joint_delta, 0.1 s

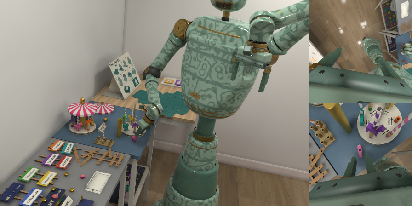R joints 17 28 -66 90 46 -113 -5, 288 -233 68, 9 -43 -90, -98 -21 1, 26. L joints 5 140 2 123 161 -83 47, 300 351 593, 0 0 -100, 0 -100 0, 110. Torso joints 557. Base. Camera 1250 880 948, -62 -66 -42, -76 65 11

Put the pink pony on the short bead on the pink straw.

R500502498499497507497500 B500500500
